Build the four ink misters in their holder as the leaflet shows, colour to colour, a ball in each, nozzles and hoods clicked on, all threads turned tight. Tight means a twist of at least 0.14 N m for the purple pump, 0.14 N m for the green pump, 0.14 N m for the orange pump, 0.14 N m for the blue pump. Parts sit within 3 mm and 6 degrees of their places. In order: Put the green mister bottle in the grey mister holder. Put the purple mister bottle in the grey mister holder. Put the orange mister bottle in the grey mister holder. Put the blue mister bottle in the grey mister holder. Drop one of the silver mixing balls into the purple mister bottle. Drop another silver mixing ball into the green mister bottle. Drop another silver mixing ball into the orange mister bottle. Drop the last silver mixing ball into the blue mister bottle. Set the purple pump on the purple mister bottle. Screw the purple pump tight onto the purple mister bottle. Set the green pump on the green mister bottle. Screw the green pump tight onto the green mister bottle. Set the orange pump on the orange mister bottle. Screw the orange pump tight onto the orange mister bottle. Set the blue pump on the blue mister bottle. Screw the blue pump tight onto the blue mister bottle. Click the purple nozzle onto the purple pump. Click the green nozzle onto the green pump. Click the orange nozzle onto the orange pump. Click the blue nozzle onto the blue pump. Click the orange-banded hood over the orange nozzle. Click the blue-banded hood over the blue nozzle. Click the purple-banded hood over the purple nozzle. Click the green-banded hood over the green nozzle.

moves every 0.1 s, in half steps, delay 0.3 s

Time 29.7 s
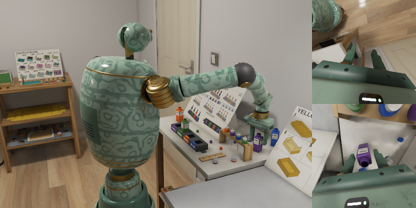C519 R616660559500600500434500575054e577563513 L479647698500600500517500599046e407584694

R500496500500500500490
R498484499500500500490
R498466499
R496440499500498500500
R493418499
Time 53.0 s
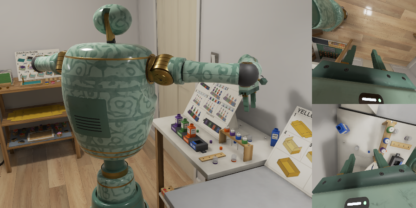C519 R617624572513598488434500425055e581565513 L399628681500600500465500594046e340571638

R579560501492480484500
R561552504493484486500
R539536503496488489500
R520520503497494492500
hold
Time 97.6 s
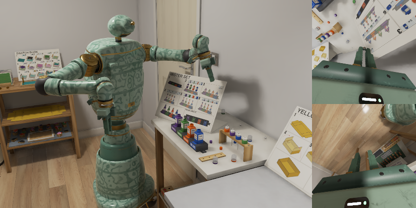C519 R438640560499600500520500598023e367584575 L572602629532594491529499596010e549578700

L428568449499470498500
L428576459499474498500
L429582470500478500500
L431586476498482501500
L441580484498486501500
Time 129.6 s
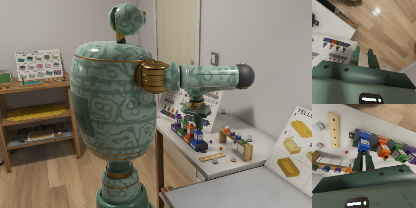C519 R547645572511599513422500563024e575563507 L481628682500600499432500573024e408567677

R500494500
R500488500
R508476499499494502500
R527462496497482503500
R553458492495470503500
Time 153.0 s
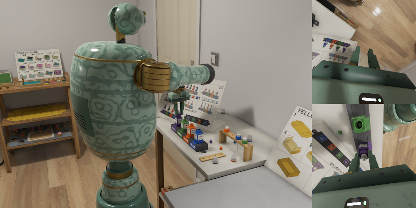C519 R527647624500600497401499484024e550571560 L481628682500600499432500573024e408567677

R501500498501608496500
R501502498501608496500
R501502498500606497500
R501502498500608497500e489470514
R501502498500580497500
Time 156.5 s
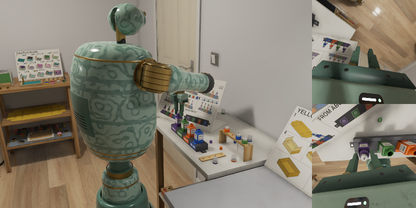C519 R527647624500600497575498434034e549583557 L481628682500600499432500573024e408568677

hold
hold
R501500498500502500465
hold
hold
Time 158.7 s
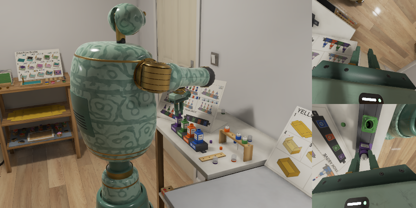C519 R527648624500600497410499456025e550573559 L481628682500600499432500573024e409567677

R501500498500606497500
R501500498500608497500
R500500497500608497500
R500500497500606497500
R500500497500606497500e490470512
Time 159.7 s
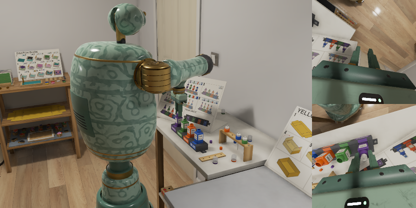C519 R527648624500600498474502596025e548562563 L481628682500600499432501573024e408567677

hold
hold
hold
R499500502500490500500
R500500500500452500500
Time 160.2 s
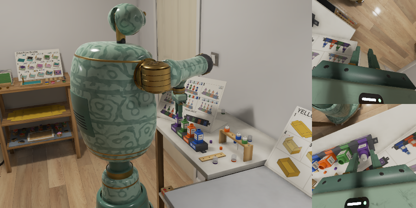C519 R527648623500600497474502596035e548562563 L481628682500600499432500573024e409567677

R500498500499414502500
R500498497499396502500
R501500498499392502500
R500500500499394502500
R500500500500394503500
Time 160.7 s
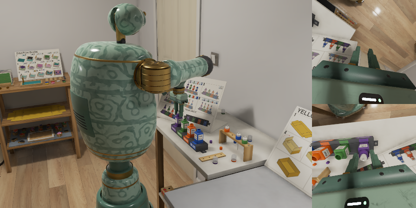C519 R527648624500600497428502569035e549566562 L481628682500600499432500573024e408567677

R498500499500394503500
R500500497499392502500
R500498500499394502500e500514497
R500498500499394502500
R498500499500392503500
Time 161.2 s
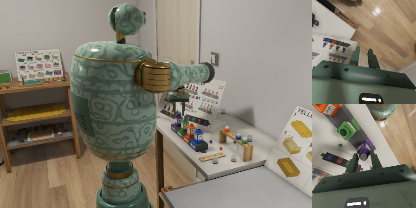C519 R527648624500600497401499487035e550573560 L481628682500600499432500573024e408567677

R498500499500392503500
R501500498500394500500
R500500500500394500500
R500500500500392503500
R500498500500394503500
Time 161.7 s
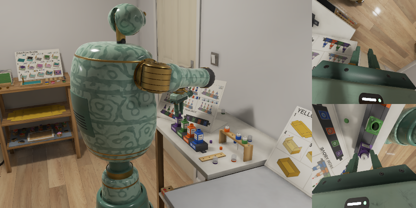C519 R527648624500600497466497406035e550578558 L481628682500600500432500573024e408568677

R501500498499394502500
R500500497499394502500
R498500499500394503500e498510496
R500498500502402501500
R500498500502442501500
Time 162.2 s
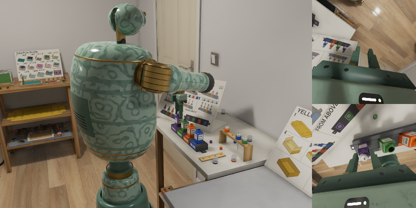C519 R527648624500600497560497420035e549583557 L481628682500600499432500573024e408568677

R498500499500480500500
hold
hold
R501500498500500500485
hold
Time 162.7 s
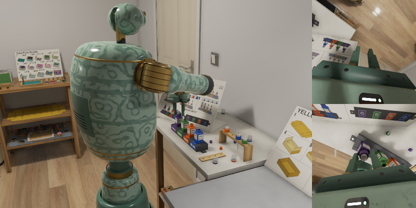C519 R527648624500600497590498456035e549584557 L481628682500600499432500573024e409567677

hold
hold
R498500499500512500500
R498500499500548500500
R498500499501584498500
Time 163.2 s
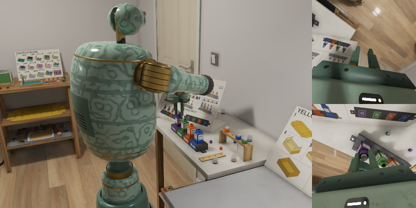C519 R527648624500600497590499456025e549584557 L481628682500600499432500573024e408567677

R500500500500602497500
R500500500500606497500
R500500500500606497500
R500500500501604498500
R500500500501604498500
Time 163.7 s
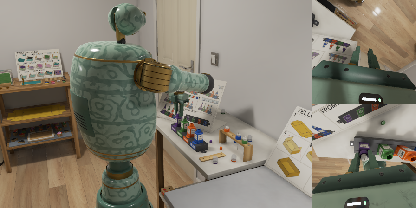C519 R527648624500600497547497412025e549581558 L481628682500600500432500573024e408567677

R501500498500604497500
R500500500500606497500
R500500500500606497500e499474507
R500500500500606497500
R500500500500606497500
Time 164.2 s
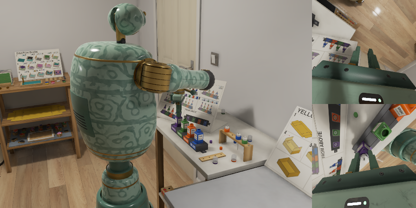C519 R527648624500600497445497416025e550577558 L481628682500600499432500573024e408567677

R500500500501606496500
R500500500501606496500
R501500498501606496500
R501500498501602498500
R501500498501586498500
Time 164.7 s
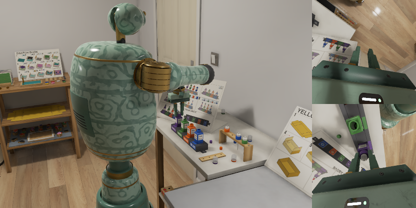C519 R527648624500600497401500489025e549571560 L481628682500600499432500573024e409567677

R501500498500572497500
R500500500500554497500
R500500500500538497500
R501500498500520497500
hold
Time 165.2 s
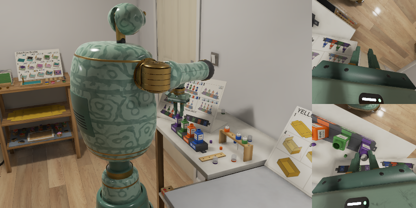C519 R527648624500600497423501564025e549567561 L481628682500600499432500573024e408567677

hold
R500500500498534499490e494488508
R500500500500568497500
R500500500500582497500
R501502498501576498500
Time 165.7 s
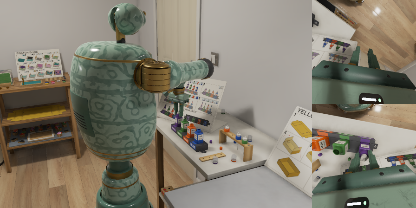C519 R527648624500600497439502579025e549566562 L481628682500600499432500573024e408567677

R500500497501548498500
hold
hold
hold
R501500498498500499510
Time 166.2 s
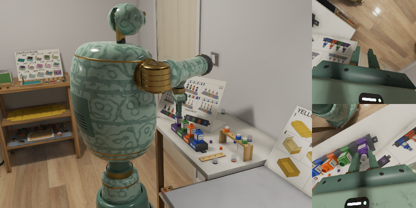C519 R527648624500600498486502599024e548562563 L481628682500600499432500573024e408567677

hold
hold
hold
R498500499500476500500
R498500499499432502500
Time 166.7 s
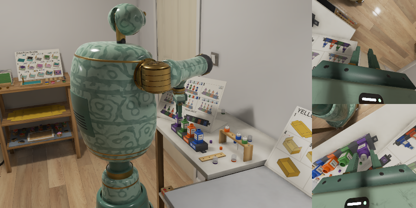C519 R527648623500600497486503599034e548562563 L481628682500600499432500573024e409568677

R500500500499402502500
R500498500500392503500
R501498498500390503500e506518492
R501500498499390502500
R498500499499414502500
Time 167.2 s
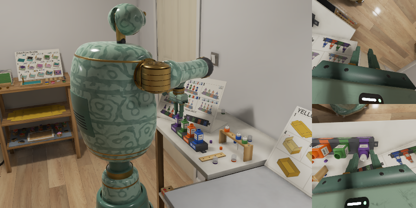C519 R527648624500600498424502565034e549567561 L481628682500600499432501573024e408567677

R498500499500458500500
R500500500500490500500
hold
R498498499500500500500
R498498499500500500485
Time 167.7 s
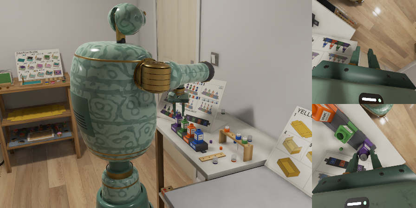C519 R527649624500600497402501521034e549570560 L481628682500600499432500573024e408567677

hold
hold
hold
R500500500500508500500
R500500500501520498500
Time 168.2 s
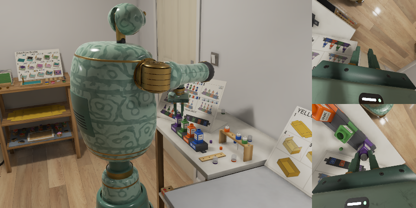C519 R527648624500600497402501521025e549570561 L481628682500600499432500573024e408567677

R500500500501524498500
R500500500500520500500
R501500498500514500500
hold
hold
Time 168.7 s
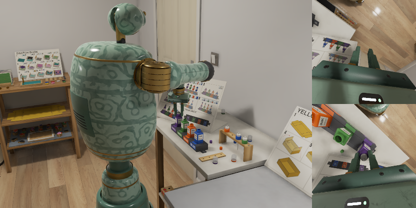C519 R527648624500600497407501536025e549569561 L481628682500600499432500573024e408567677

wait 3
R501500498
hold
hold
R501500498500544497500
R501500498500586497500
R501500498500590497500
R501500498500576497500
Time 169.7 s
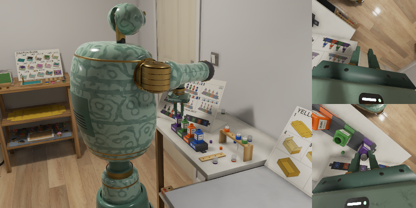C519 R527648624500600497413501549025e549569561 L481628682500600499432500573024e408567677

R501500498500556497500
R501500498500540497500
R501500498498522499500
R501500498498508499500
hold
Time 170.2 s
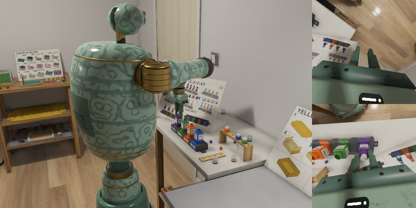C519 R527648624500600498458502591025e549565562 L481628682500600499432500573024e408567677

hold
R500500497500500500510
hold
hold
hold
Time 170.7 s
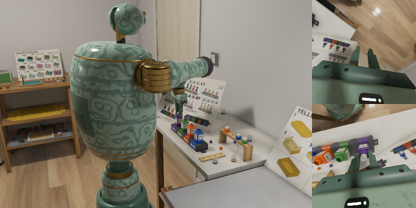C519 R527648623500600497461502592033e549565562 L481628682500600499432501573024e409567677

R499500502498492499500
R500500500500458500500
R498498499502422501500
R500498500500404503500e504514495
R500500500499398502500
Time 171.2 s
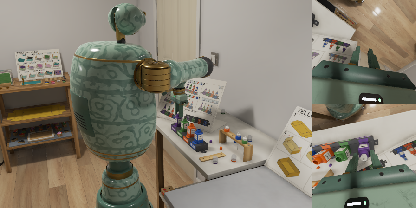C519 R527649623500600497443502582035e549566562 L481628682500600499432501573024e409567677

R498500499499400502500
R498498499499400502500
R501498498500400500500
R501500498502400501500
R500500500500400503500
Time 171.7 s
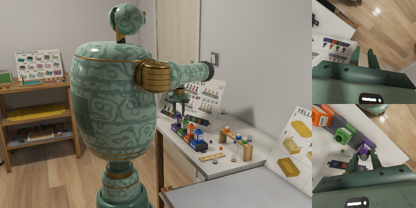C519 R527648623500600497400500503035e549571560 L481628682500600499432500573024e408567677

R500500500499398502500
R500500500499400502500
R498500499499402502500
R498498499500400500500
R498500499502406501500
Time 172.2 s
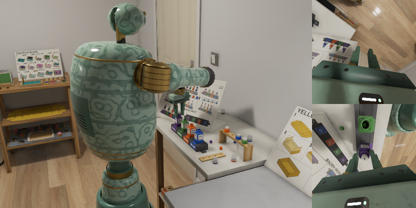C519 R527649623500600497438497421035e550577559 L481628682500600499432500573024e408567677

R500500500500440503500
R501500498500480500500
hold
hold
R500498500500500500485
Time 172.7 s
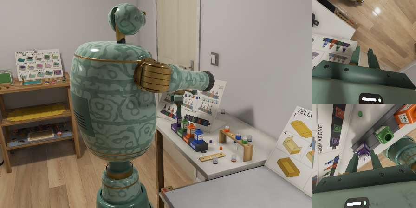C519 R527649623500600497488497401035e550580558 L481628682500600499432500573024e408567677

hold
hold
hold
R498498499500508500500
R498500499500544500500e502486504
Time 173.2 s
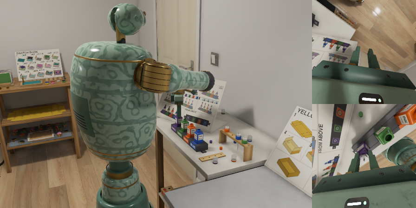C519 R527649624500600497488497401025e550580558 L481628682500600499432500573024e408567677

R498500499501584498500
R498500499500602497500
R500500500500604497500
R500500500501606498500
R500500500501606498500
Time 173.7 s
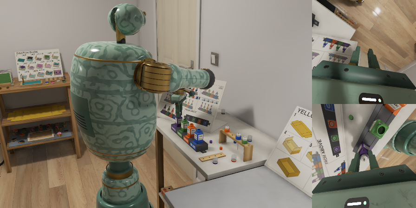C519 R527649623500600497441498420025e550577559 L481628682500600500432500573024e409567677

R500500500500590497500
R502500501500572497500
R503500500501556498500
R503500500501542498500
R503500500500522497500
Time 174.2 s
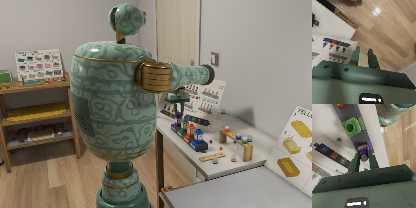C519 R527649623499600497400499498025e550573560 L481628682500600499432500573024e408567677

R503500500500508497500
hold
hold
R503500500501520498490
R502500501501540498500
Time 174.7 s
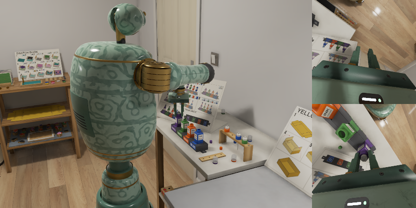C519 R527649623500600497401500512025e550572560 L481628682500600499432500573024e408567677

R502500501500540497500
R503500500500530497500
R503500500
R503500500501506498500
hold
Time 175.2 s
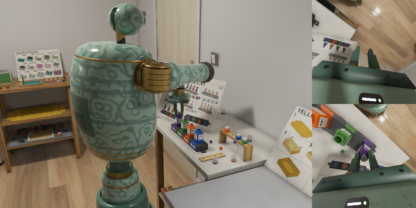C519 R527649623500600497408501538025e550570560 L481628682500600499432500573024e408567677

hold
R503500500498502499519
hold
hold
R500498500501500498500
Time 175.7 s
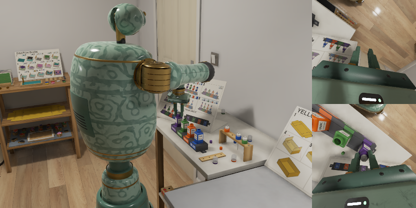C519 R527649623499600497408501539026e550570560 L481628682500600499432500573024e408567677

hold
R498486499
R498474499
R498458499e504466501
R503450497
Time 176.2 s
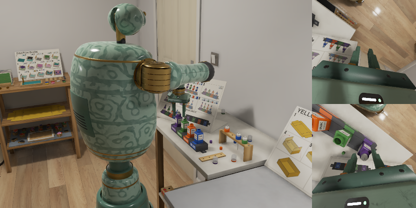C519 R527647623500600497408501540044e550569560 L481628682500600499432500573024e408567677

R513442485
R526440469
R543450448
R559462432500500500500
R567472426
